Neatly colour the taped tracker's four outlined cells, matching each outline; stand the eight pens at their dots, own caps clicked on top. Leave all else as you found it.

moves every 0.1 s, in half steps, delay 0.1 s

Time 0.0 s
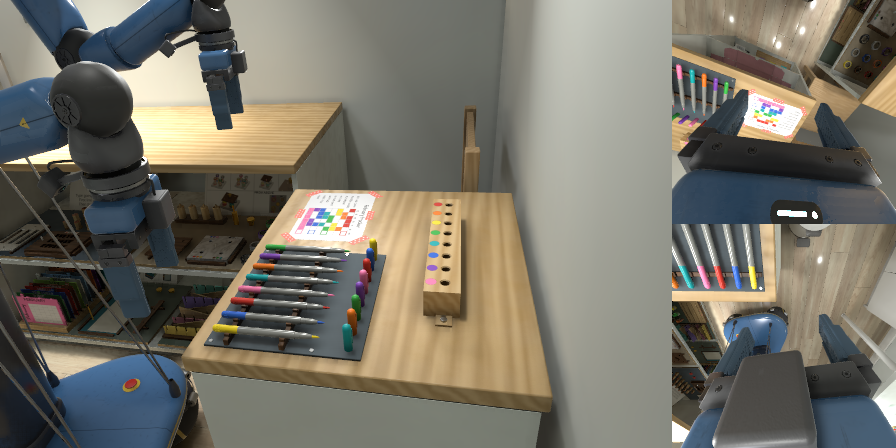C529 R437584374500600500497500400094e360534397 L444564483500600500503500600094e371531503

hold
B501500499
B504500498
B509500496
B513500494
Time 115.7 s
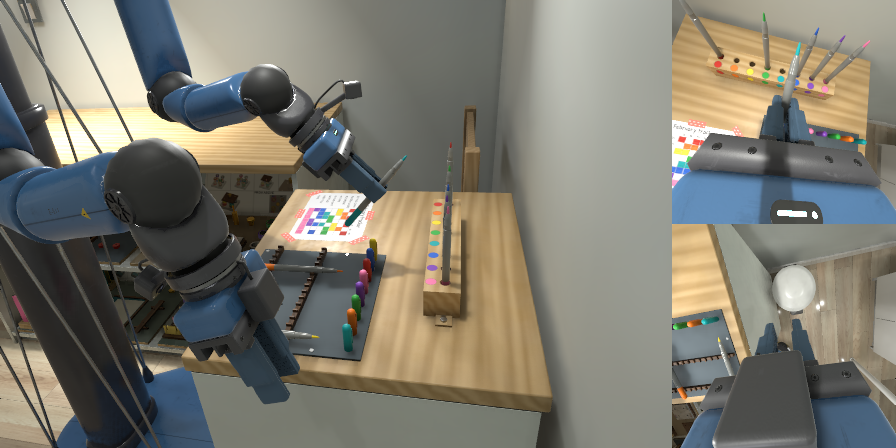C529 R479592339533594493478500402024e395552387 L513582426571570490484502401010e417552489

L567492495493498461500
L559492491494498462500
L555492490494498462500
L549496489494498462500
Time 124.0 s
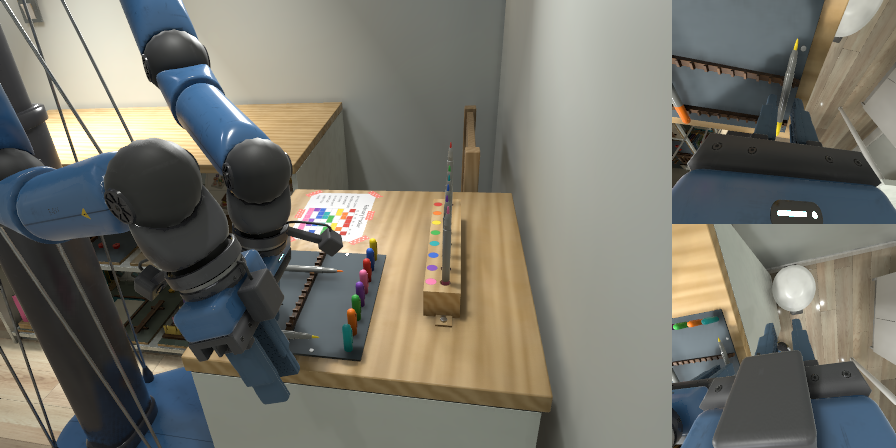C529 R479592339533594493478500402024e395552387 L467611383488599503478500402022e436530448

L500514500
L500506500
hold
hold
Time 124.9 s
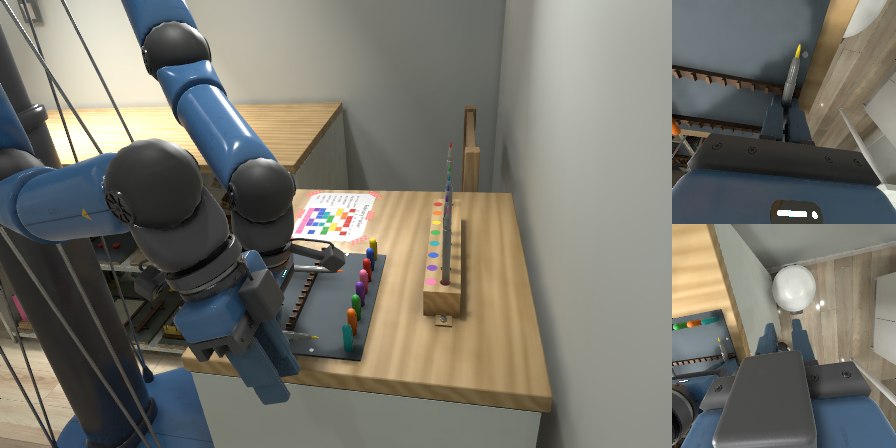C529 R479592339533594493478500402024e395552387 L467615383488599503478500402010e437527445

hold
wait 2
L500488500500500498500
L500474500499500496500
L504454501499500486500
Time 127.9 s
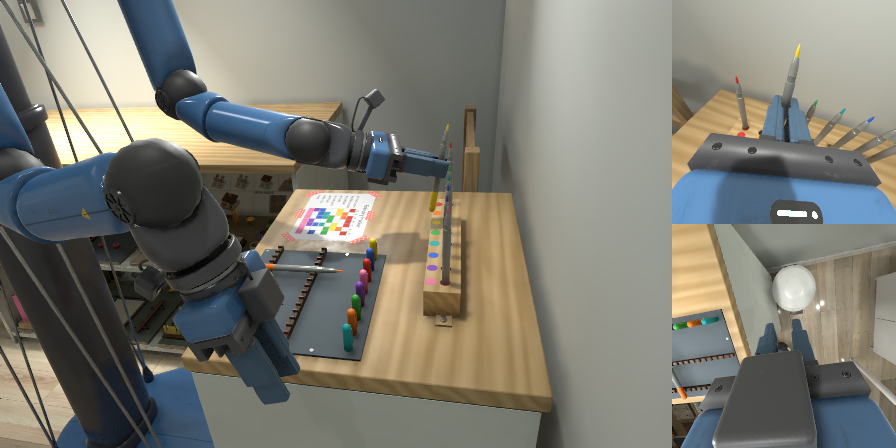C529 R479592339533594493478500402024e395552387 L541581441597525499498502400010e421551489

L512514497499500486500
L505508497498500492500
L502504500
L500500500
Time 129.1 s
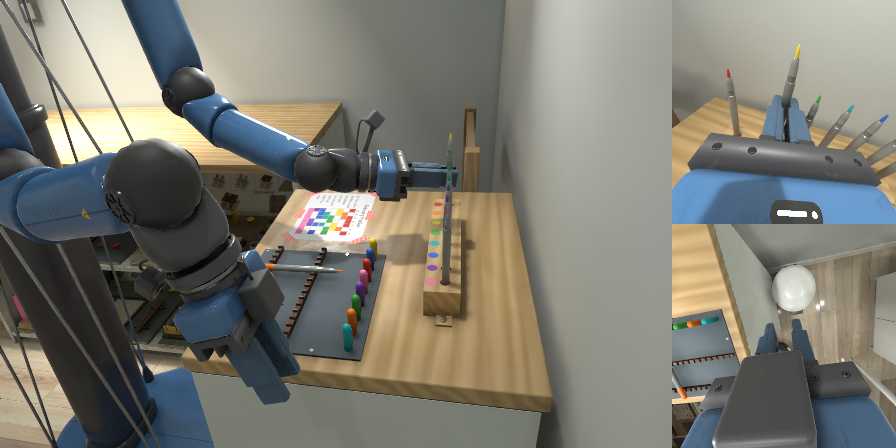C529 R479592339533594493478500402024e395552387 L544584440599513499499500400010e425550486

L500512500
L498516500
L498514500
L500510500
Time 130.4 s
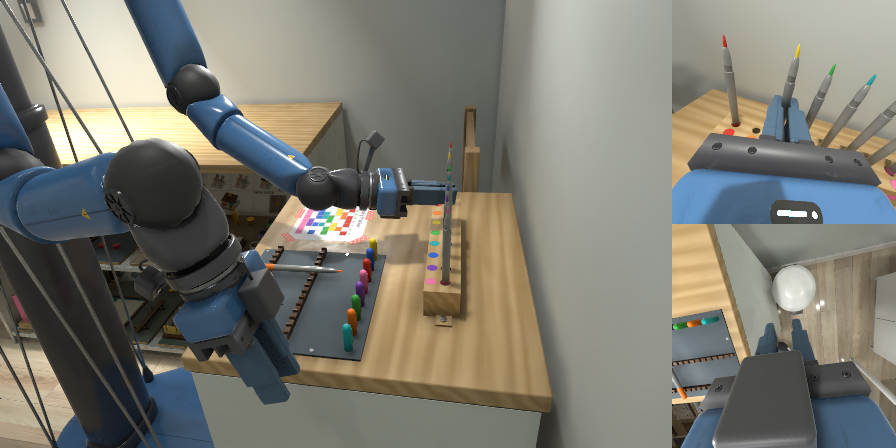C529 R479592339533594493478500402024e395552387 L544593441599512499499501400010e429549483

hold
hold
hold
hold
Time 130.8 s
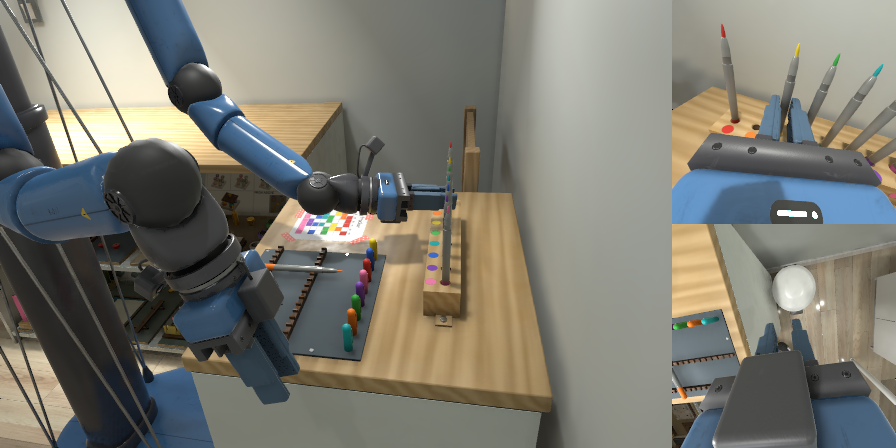C529 R479592339533594493478500402024e395552387 L544594441599512499499501400022e430548483

hold
hold
hold
hold
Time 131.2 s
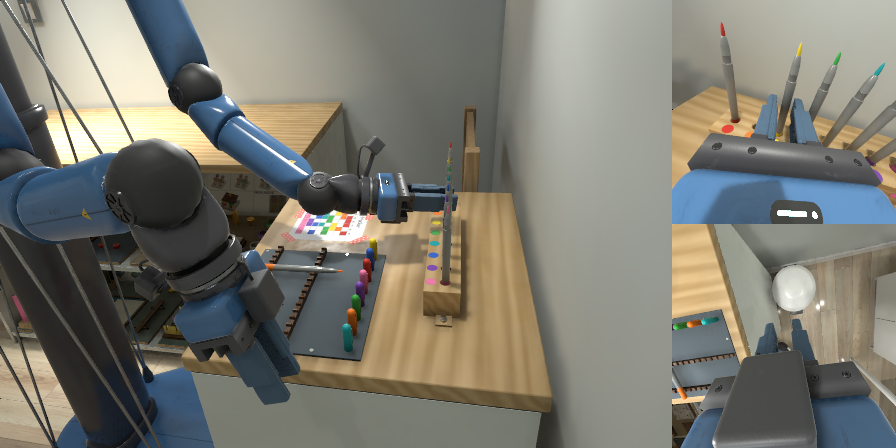C529 R479592339533594493478500402024e395552387 L544595441599512499499501400022e430548483

L492498500
L482496502501500504500
L462492503502502516500
L443490501502502526500
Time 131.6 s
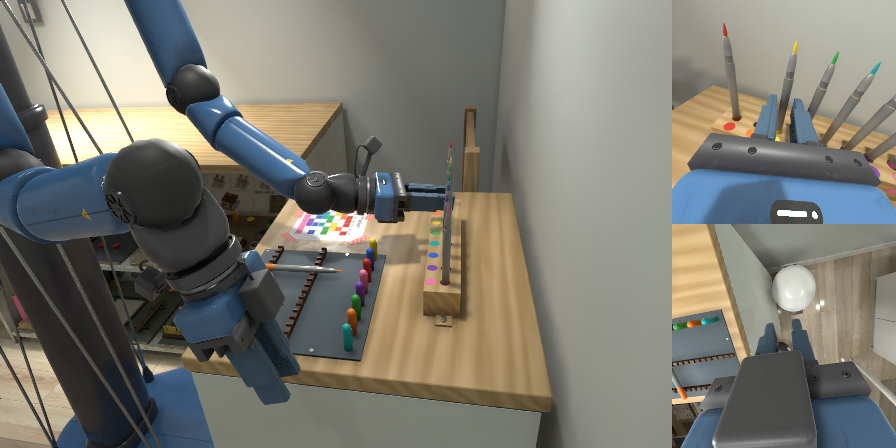C529 R479592339533594493478500402024e395552387 L542594441599513499499501400022e427549484

L436490500503504532500
L440492499504504536500
L443498492504504536500
L446502488506504536500
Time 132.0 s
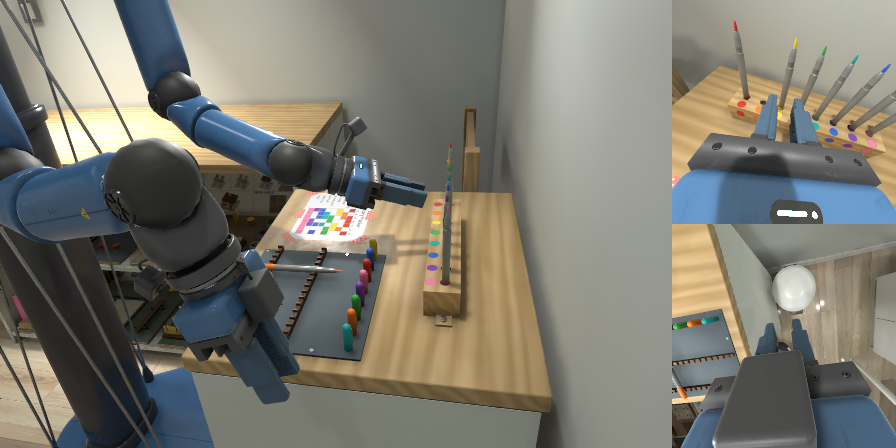C529 R479592339533594493478500402024e395552387 L529592441593536498496502400022e415553493

L447506483506504536500
L446508479504504536500
L444508478504504538500
L444506478504504538500
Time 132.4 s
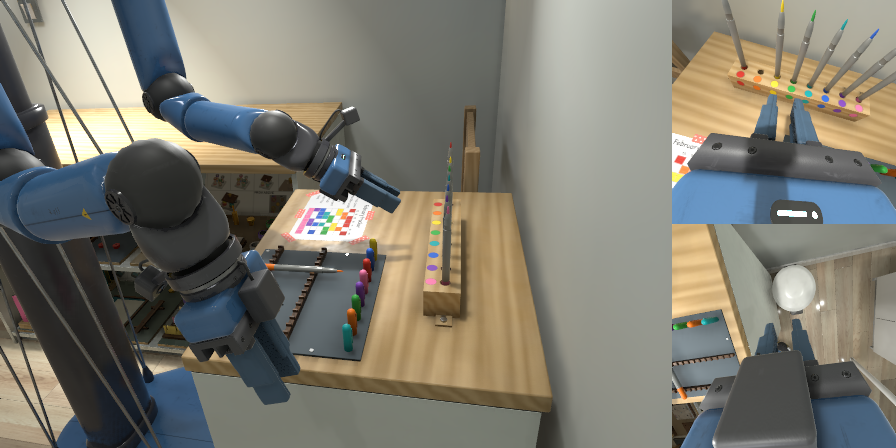C529 R479592339533594493478500402024e395552387 L519593438582557497493504400022e412553495

L444506478504504536500
L446506477504504536500
L446506477504504536500
L444506478504504536500
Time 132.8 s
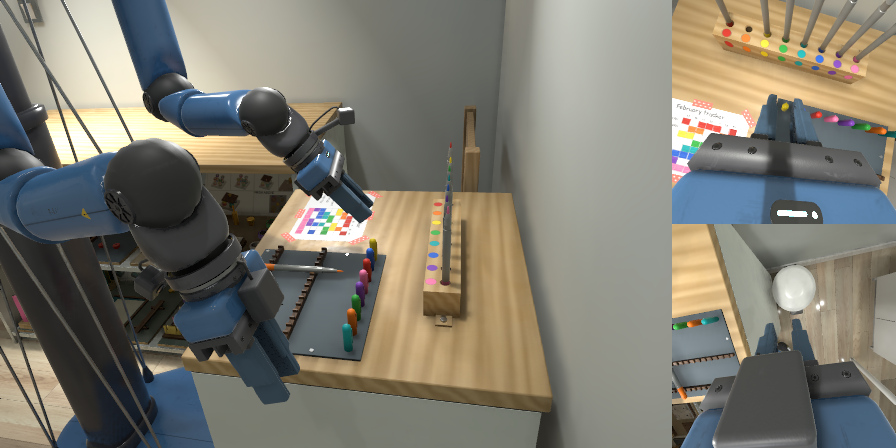C529 R479592339533594493478500402024e395552387 L506594433563578496488505401022e414553492

L442504480506502538500
L442504480506502538500
L444508480504504536500
L447512481504504536500
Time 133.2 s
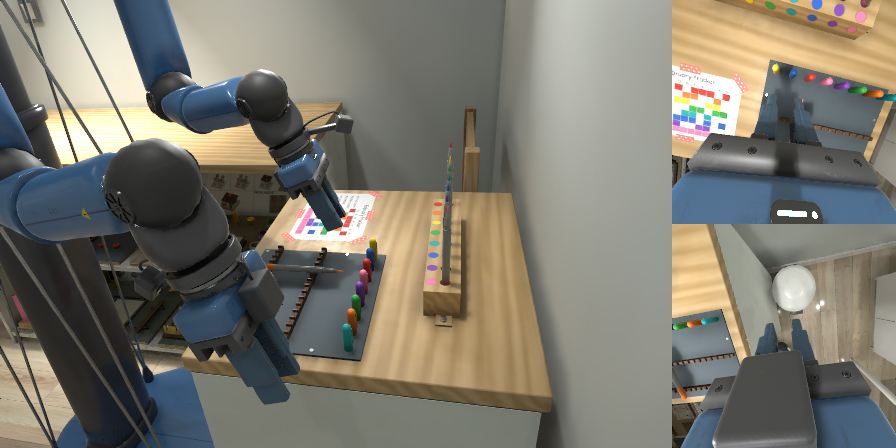C529 R479592339533594493478500402024e395552387 L493595428539592498484504401022e417552488

L451520482504502536500
L456526485504502536500
L465528490504504534500
L474526492503504530500
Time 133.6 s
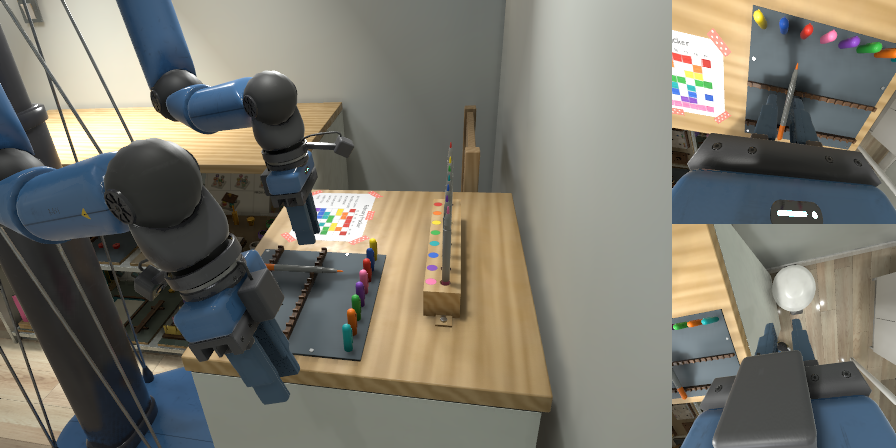C529 R479592339533594493478500402024e395552387 L480600423509600500480502402022e422550483

L481522496503502524500
L487516499502500518500
L494510499500500510500
hold
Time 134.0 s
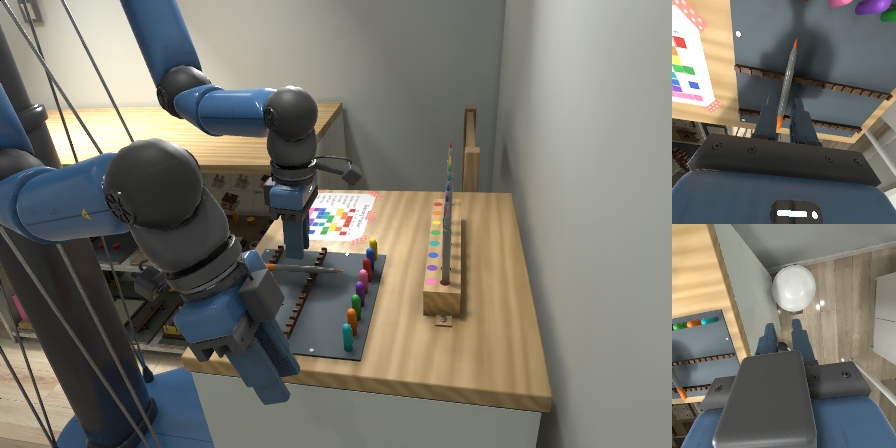C529 R479592339533594493478500402024e395552387 L476605422490599503478500402022e426548479

hold
L500500500500500500500
hold
hold
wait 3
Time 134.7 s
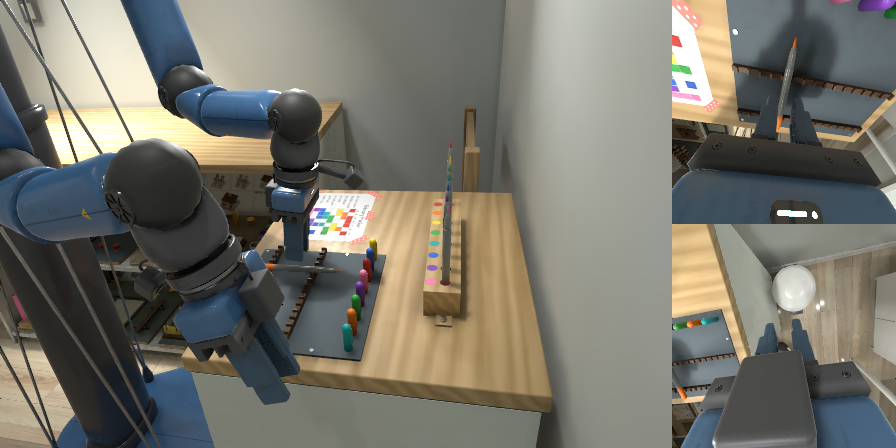C529 R479592339533594493478500402024e395552387 L476606422489599502478500403022e427548478

L500512500
L500526500
L498538500502500502500
L500542500
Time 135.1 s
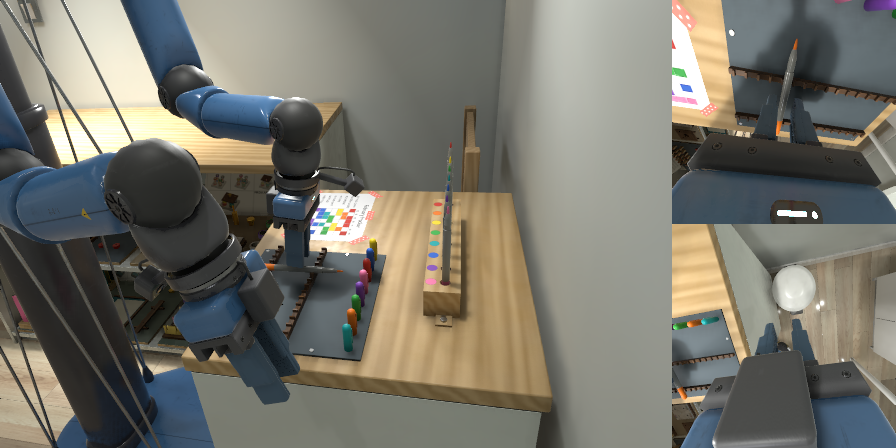C529 R479592339533594493478500402024e395552387 L476610422489599503478500403022e427548478

L500530500
L500514500
L500506500
hold
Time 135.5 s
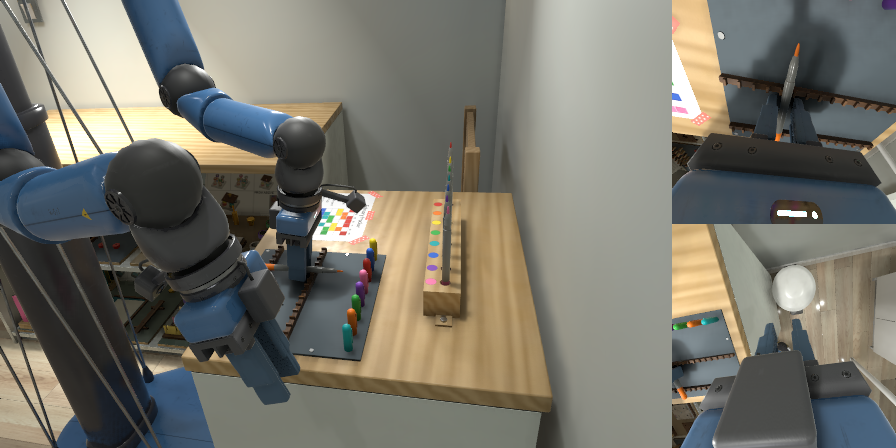C529 R479592339533594493478500402024e395552387 L475615422488599504478501403022e428548478

hold
L500498500500500500478
hold
hold
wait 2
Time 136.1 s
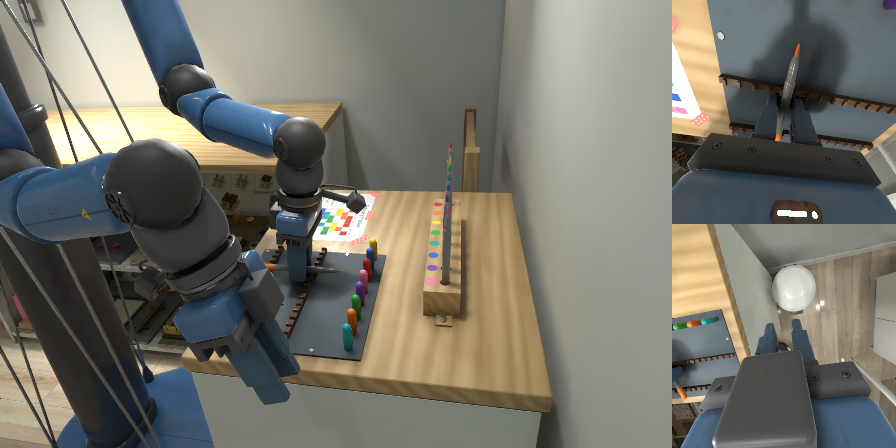C529 R479592339533594493478500402024e395552387 L475615422488599504478501403015e428548478

hold
hold
hold
L500488500500500498500
L500472502499500494500
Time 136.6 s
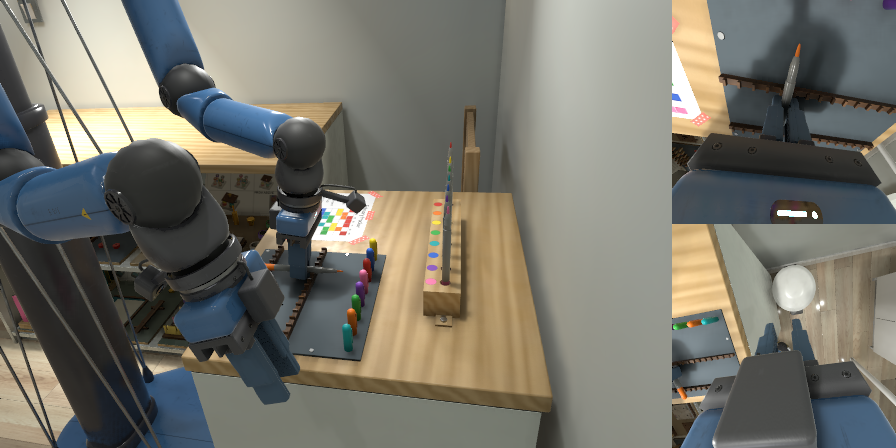C529 R479592339533594493478500402024e395552387 L476615422488599504478501403010e428548478

L504448501498498484500
L509426502498494472500
L520416508498494466500
L533418519498494464500
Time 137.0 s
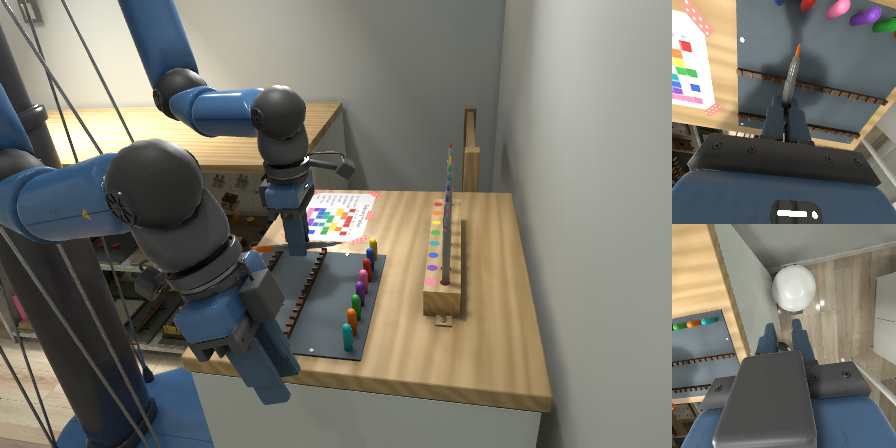C529 R479592339533594493478500402024e395552387 L477602422504600502481502402010e423549481

L551426534498494464500
L568440546500494463500
L580458554499494461500
L583474557497494462500
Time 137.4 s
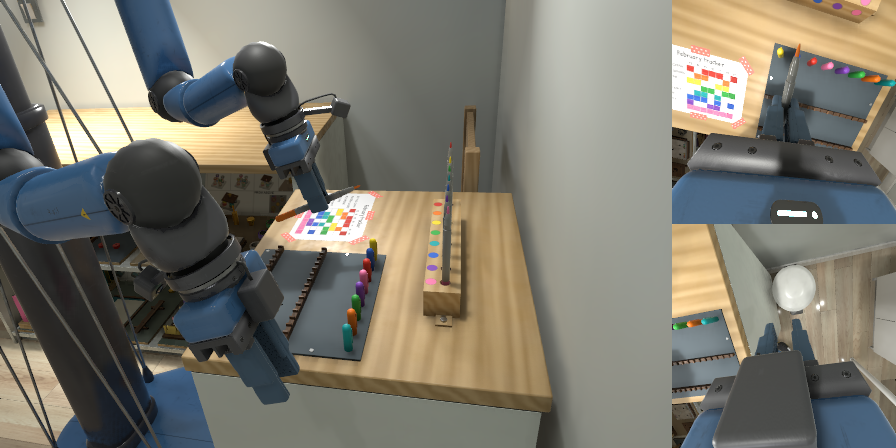C529 R479592339533594493478500402024e395552387 L489587430531595501486506401010e419551486

L581484558497494462500
L581492560497494462500
L581494558497494460500
L580494554497494460500
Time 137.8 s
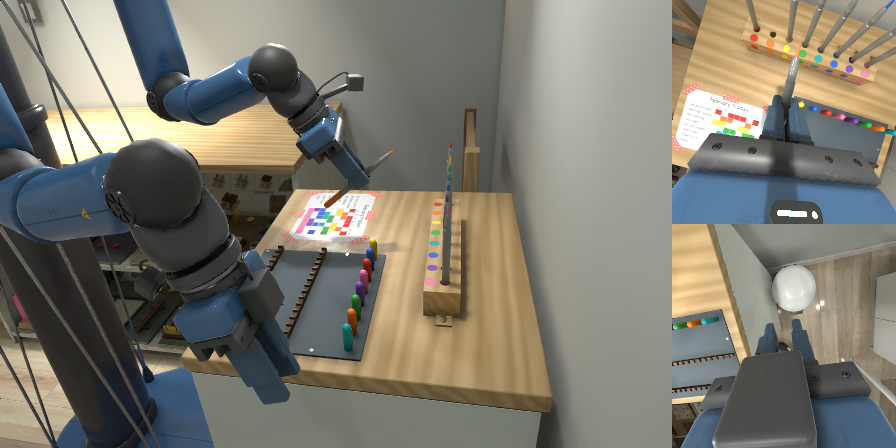C529 R479592339533594493478500402024e395552387 L508584443557582501492507401010e415553492

L580494544499494461500
L579494531499494461500
L573494516497494462500
L569492505497494462500
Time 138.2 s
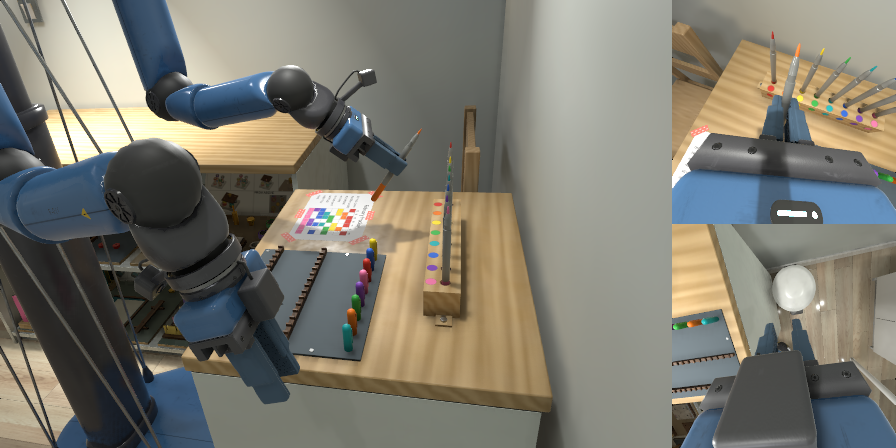C529 R479592339533594493478500402024e395552387 L525583452578562504499507400010e413553495

L563492496497494462500
L557492491497494462500
L549496489497494462500
L543500490496496464500
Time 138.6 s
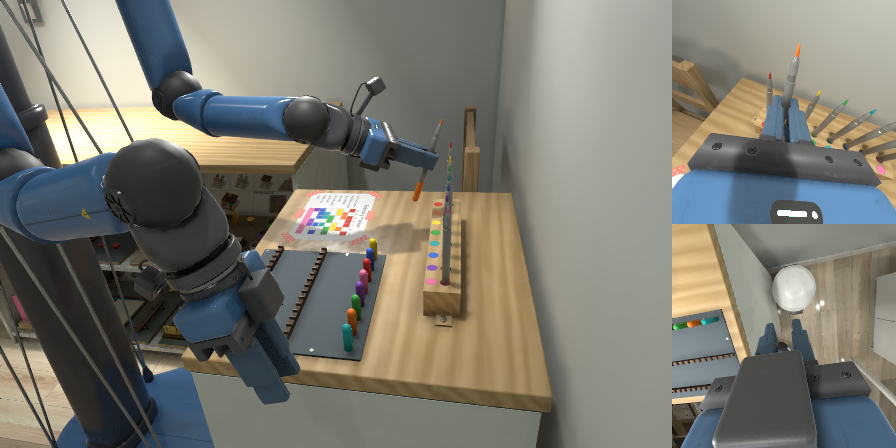C529 R479592339533594493478500402024e395552387 L537581452591541507505505400010e417552493

L533506492497496470500
L523514495499496476500
L515514495498498482500
L508512498499500488500
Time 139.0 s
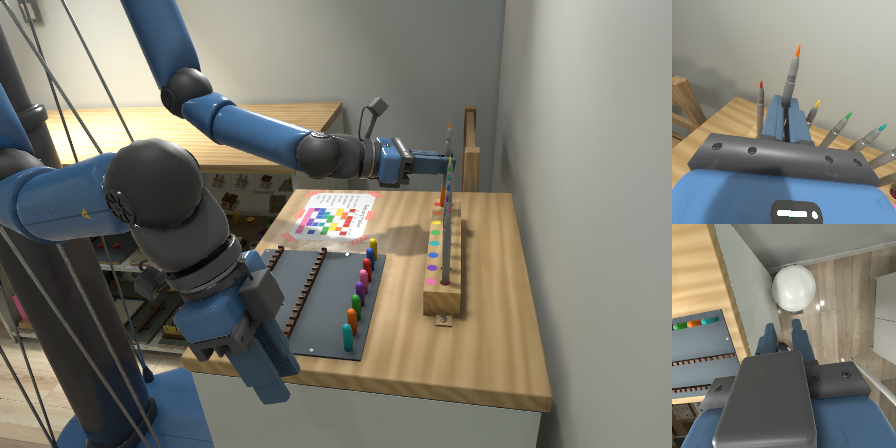C529 R479592339533594493478500402024e395552387 L545583450598517509509501400010e424551489

L502508500501500494500
L500504500
hold
hold
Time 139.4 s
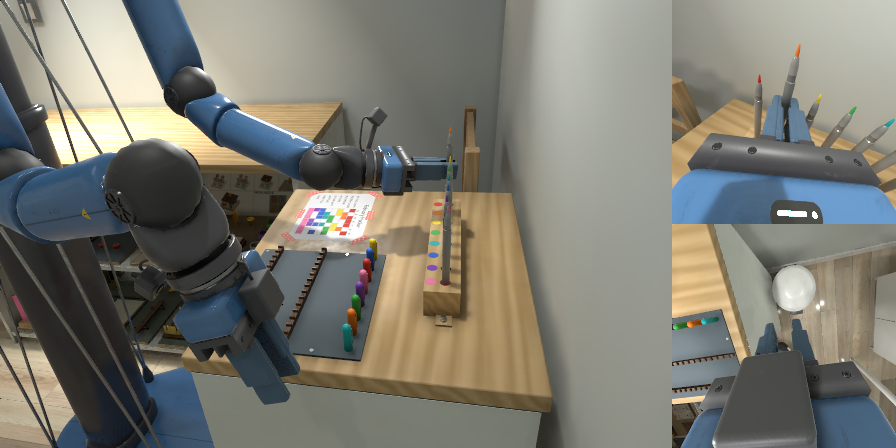C529 R479592339533594493478500402024e395552387 L546584450599513509509501400010e426550487

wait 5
L500502500498500498500
L502506500
L502510502
L500514502
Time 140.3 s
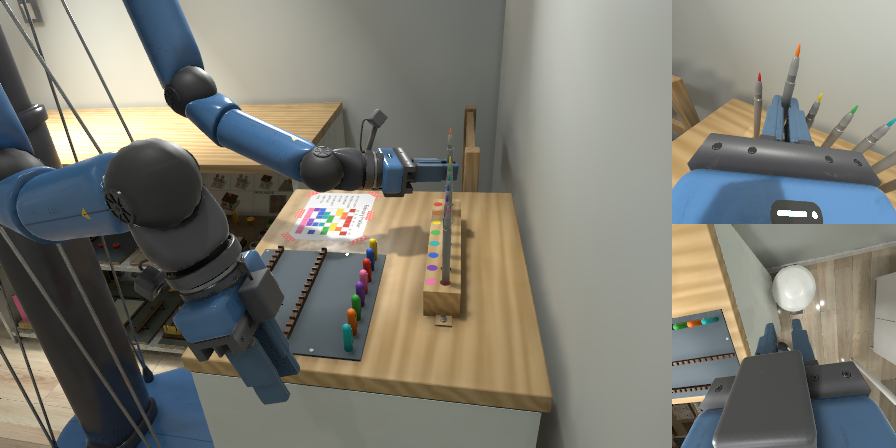C529 R479592339533594493478500402024e395552387 L546585449599512509509500400010e426550487

L500512500
L498510500
hold
hold
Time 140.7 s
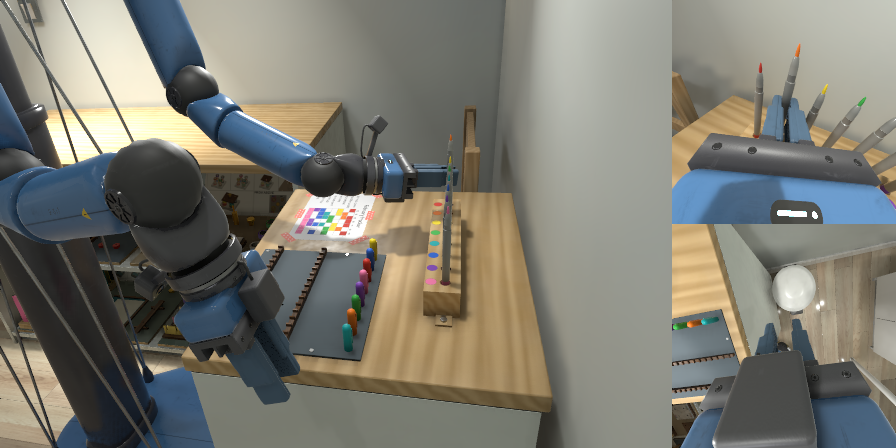C529 R479592339533594493478500402024e395552387 L546588450599512509509500400010e427550486

hold
L500508500
L500518500
L500524500
L500526500
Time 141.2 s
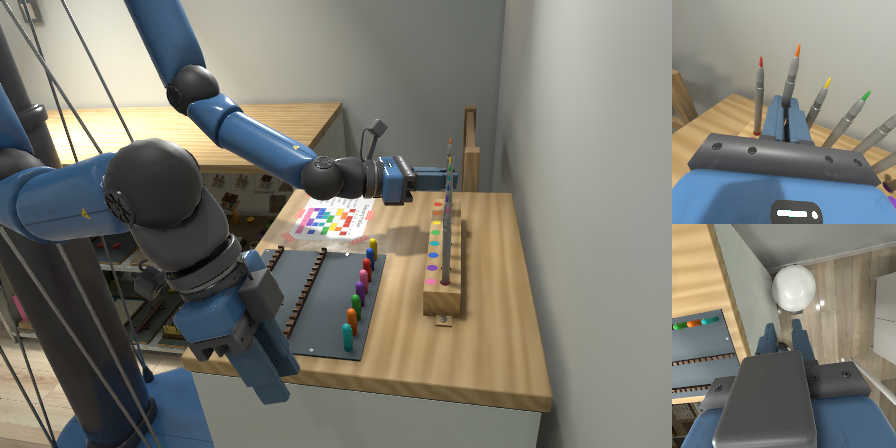C529 R479592339533594493478500402024e395552387 L546590450599512509509500400010e428549486

L500520500
L500512500500500500512
hold
hold
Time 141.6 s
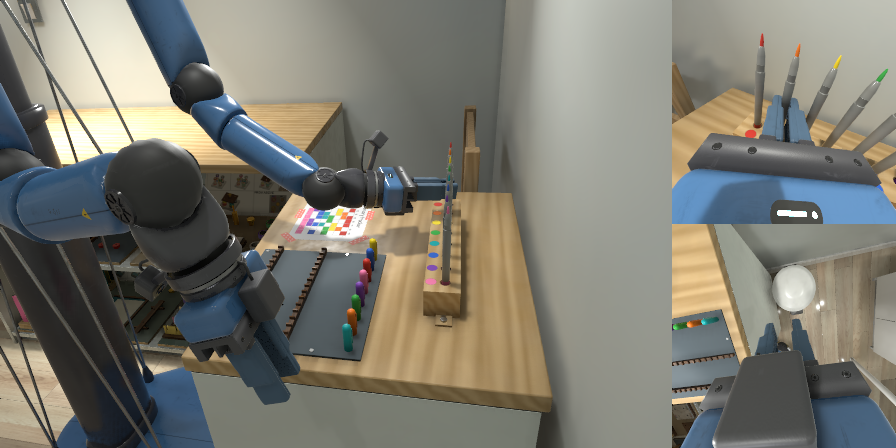C529 R479592339533594493478500402024e395552387 L546594450599512509509500400010e430548484

hold
hold
hold
hold
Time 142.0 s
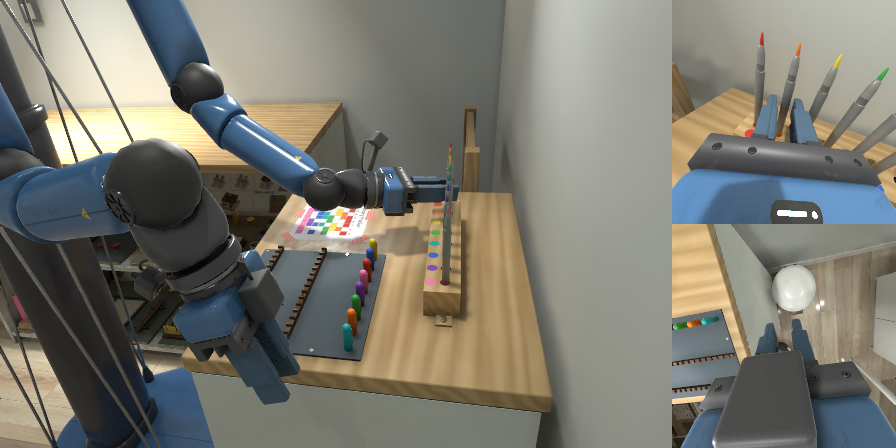C529 R479592339533594493478500402024e395552387 L546594450599512509509500400022e430548484

hold
R501498506 L492496500
R504498516 L481494498
R512500536 L462488496
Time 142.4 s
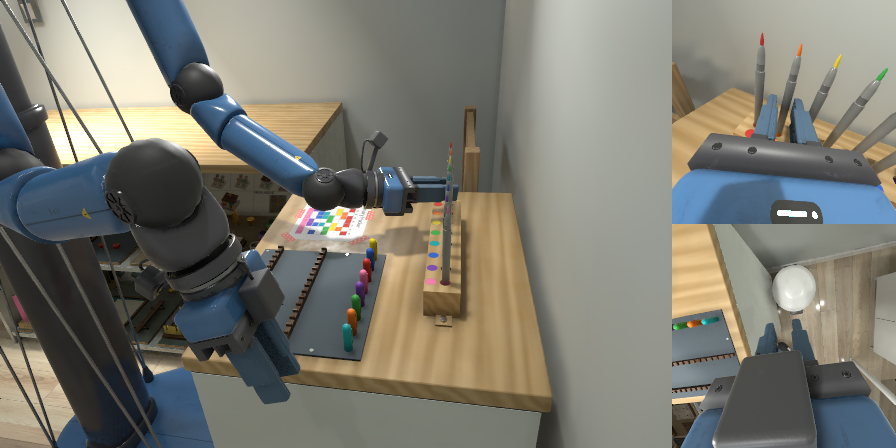C529 R480592339533594493478500402024e395552387 L545594450599512509509500400022e430549484

R519502557 L444484496
R525504576 L437480504498500500500
R529506590 L444480517497500505500
R531510593500500498500 L463482543492498510500
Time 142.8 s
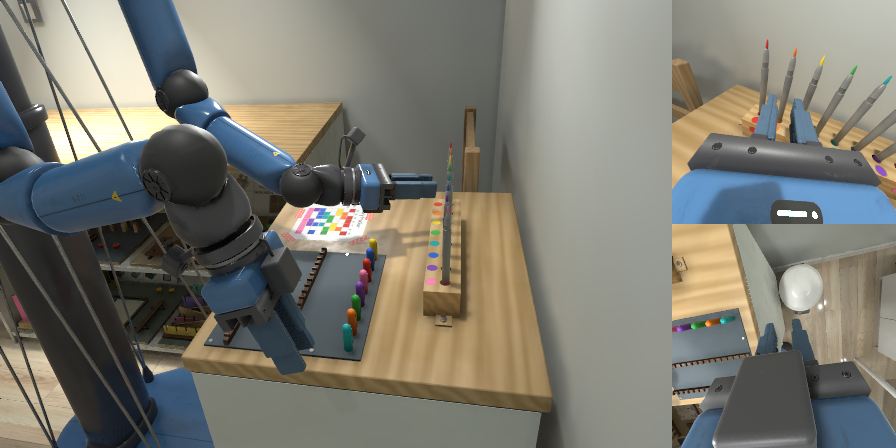C529 R484593351533594493478500403024e394553390 L535591449599513509509499400022e419552490

R534512595 L477484569485498516540
R534514595 L488486585482498520540
R533516593 L496484593483500522540
R531514591 L498484593483500522540
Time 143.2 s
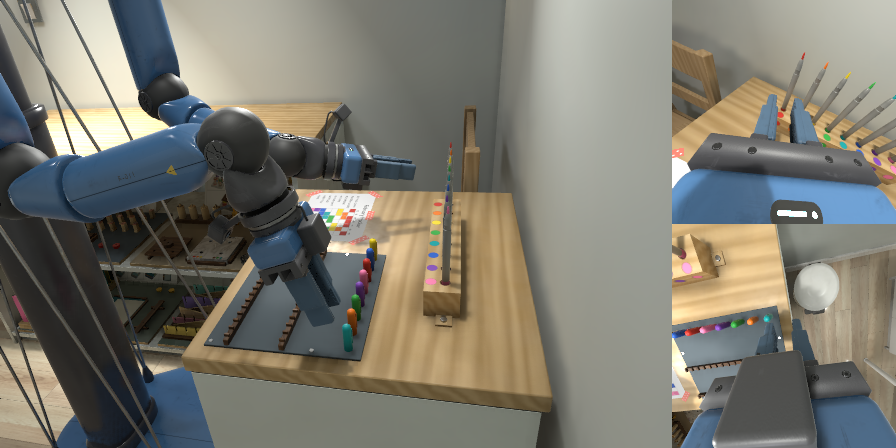C529 R491596372533594492478500403024e394553393 L528588463596525509511491401022e407554500

R530512588 L498486589483498522540
R530514586 L498486589483498522540
R530514586500498500500 L497488587483498522540
R527514576 L499488576484500520500
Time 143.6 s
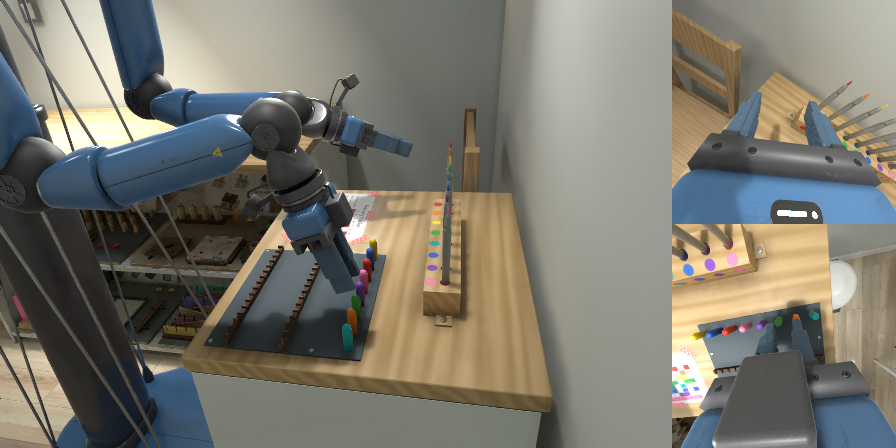C529 R497599392533594492478500403024e398552396 L528584483590542504514479403069e398553503

R523514565 L500490562487500515500
R514512546 L499492541492500510500
R508510527 L499496521495500507500
R502506510 L499498506
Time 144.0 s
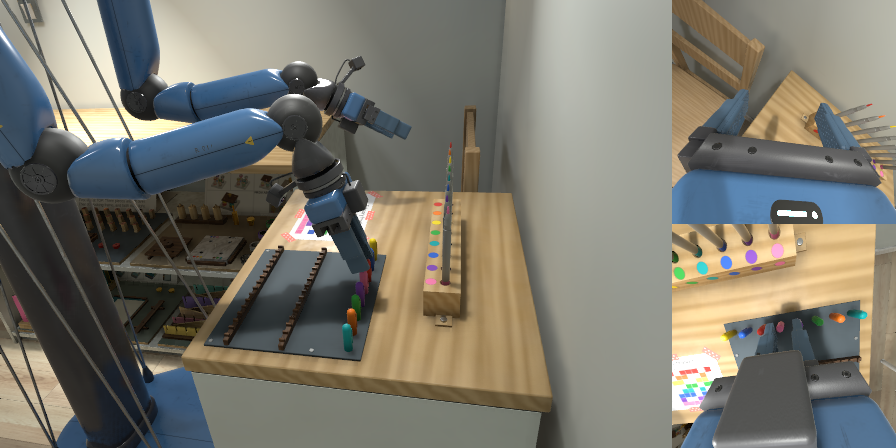C529 R503602406534594492478499402024e404551399 L528582497585553500517472406094e398553502

R500502502
hold
hold
R500500500
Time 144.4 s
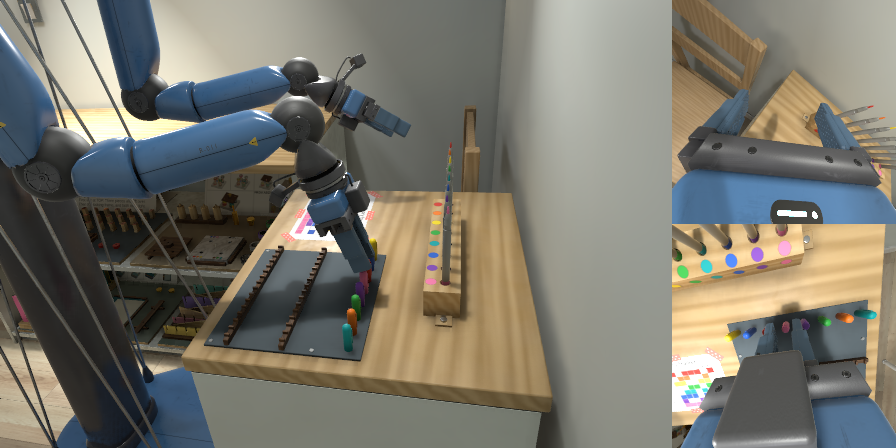C529 R503603408534594492478500402024e404551400 L528582498584554499518471406094e398553502

hold
hold
R500508500
R500520500
R502532500
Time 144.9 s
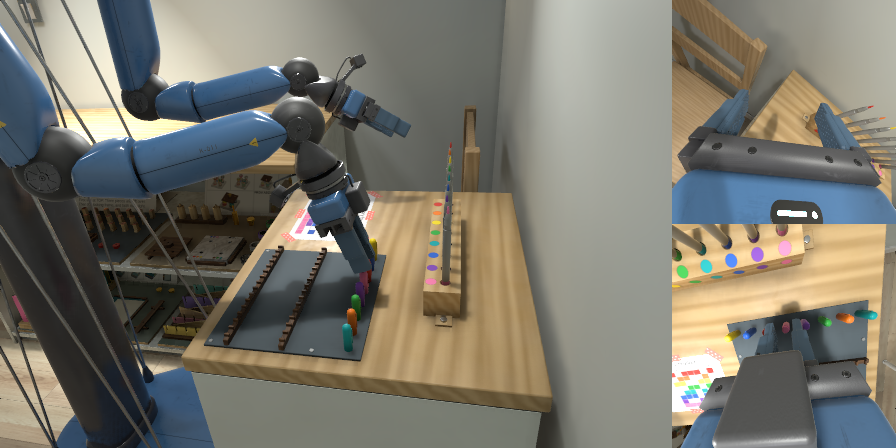C529 R503604408534594492478500402024e404551400 L528582498584554499518471406094e398553502

R502540498
R500532498
R500516500
R500506500
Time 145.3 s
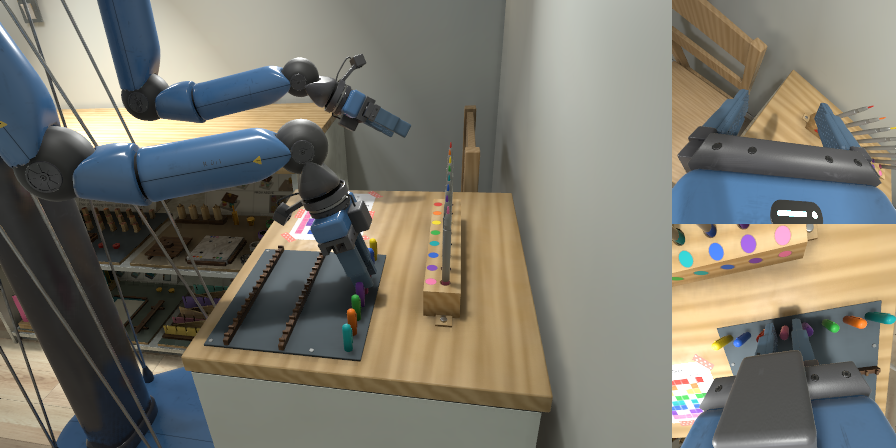C529 R503611407533594492478500402024e405550400 L528582498584554499518471406094e398553502

hold
hold
R498498500500500500476
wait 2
R500500500
